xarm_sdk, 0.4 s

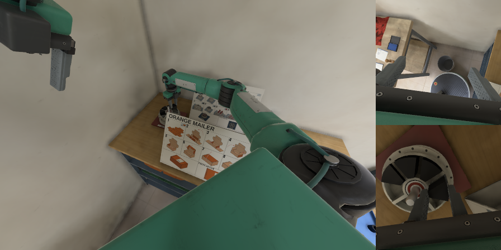R 766 -292 115, 0 0 -100, 28 -96 0, 33. L 378 99 589, 10 59 -80, 64 -66 -40, 110. Base. Head -30 49. Camera 124 -40 684, 57 -33 -75, -50 -87 0
right.set_servo_cartesian([765.6, -292.2, 115.3, 179.9, 0.1, 16.1])
right.set_gripper_position(258)
left.set_servo_cartesian([378.4, 98.6, 589.0, -153.6, -26.1, 32.1])
left.set_gripper_position(850)
base.move(0.0, 0.0, 0.0)
head.move(-29.8, 48.7)

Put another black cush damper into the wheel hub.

right.set_servo_cartesian([767.5, -291.7, 97.0, 179.9, 0.1, 16.1])
right.set_gripper_position(211)
left.set_servo_cartesian([378.6, 98.7, 589.0, -153.6, -26.1, 32.1])
base.move(0.1, 0.0, 0.0)
head.move(-29.7, 48.8)
